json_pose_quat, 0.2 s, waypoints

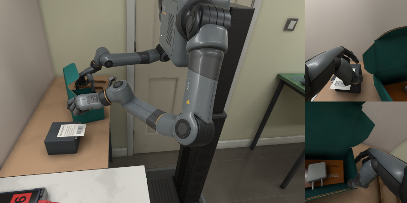R 498 -266 63, 2 27 -96, 96 -29 -6, 39, tips 17 9 124, 27 84 125, 6 44 75, -13 40 67. L 492 37 130, 48 -36 -80, -86 -37 -35, 25, tips 17 -18 123, 26 -75 124, 6 -44 75, -13 -40 67. Base. Camera 328 766 626, -18 -83 -53, -98 17 6
{"right": {"position": [0.498, -0.266, 0.063], "rotation": [0.103, -0.796, -0.589, -0.091], "gripper": 0.039, "thumb": [0.017, 0.009, 0.124], "index": [0.027, 0.084, 0.125], "middle": [0.006, 0.044, 0.075], "ring": [-0.013, 0.040, 0.067]}, "left": {"position": [0.492, 0.037, 0.130], "rotation": [0.002, 0.765, -0.561, 0.316], "gripper": 0.025, "thumb": [0.017, -0.018, 0.123], "index": [0.026, -0.075, 0.124], "middle": [0.006, -0.044, 0.075], "ring": [-0.013, -0.040, 0.067]}, "base": [0.000, 0.000, 0.000]}

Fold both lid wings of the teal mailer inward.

{"right": {"position": [0.498, -0.266, 0.062], "gripper": 0.038, "thumb": [0.017, 0.008, 0.124], "index": [0.026, 0.083, 0.125], "middle": [0.006, 0.043, 0.075]}, "left": {"position": [0.480, 0.039, 0.126], "rotation": [-0.221, 0.729, -0.559, 0.327], "gripper": 0.026, "middle": [0.006, -0.044, 0.074]}}
